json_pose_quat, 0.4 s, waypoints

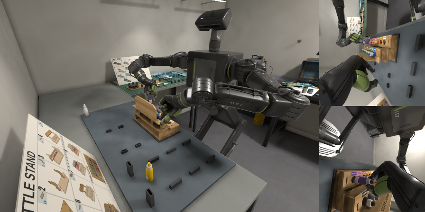R 407 -119 939, 37 45 -82, -77 64 1, 6, tips 16 31 124, 15 61 125, 7 44 66, -10 41 59, -22 41 53. L 524 151 965, 57 -31 -76, 50 87 1, 13, tips 15 -27 124, 15 -67 126, 6 -43 74, -10 -40 66, -21 -39 59. Base. Camera 850 588 1283, -53 -74 -42, -81 59 -1
{"right": {"position": [0.407, -0.119, 0.939], "rotation": [0.273, -0.402, 0.864, 0.132], "gripper": 0.006, "thumb": [0.016, 0.031, 0.124], "index": [0.015, 0.061, 0.125], "middle": [0.007, 0.044, 0.066], "ring": [-0.010, 0.041, 0.059], "little": [-0.022, 0.041, 0.053]}, "left": {"position": [0.524, 0.151, 0.965], "rotation": [0.339, 0.243, 0.905, -0.083], "gripper": 0.013, "thumb": [0.015, -0.027, 0.124], "index": [0.015, -0.067, 0.126], "middle": [0.006, -0.043, 0.074], "ring": [-0.010, -0.040, 0.066], "little": [-0.021, -0.039, 0.059]}, "base": [0.000, 0.000, 0.000]}

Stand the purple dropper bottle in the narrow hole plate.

{"right": {"position": [0.407, -0.119, 0.938], "rotation": [0.273, -0.401, 0.865, 0.132], "gripper": 0.000, "thumb": [0.016, 0.037, 0.123], "index": [0.016, 0.055, 0.124], "ring": [-0.010, 0.042, 0.059], "little": [-0.021, 0.041, 0.053]}, "left": {"position": [0.643, 0.247, 0.928], "rotation": [0.378, 0.124, 0.916, -0.052], "index": [0.015, -0.066, 0.126], "ring": [-0.010, -0.040, 0.065]}}
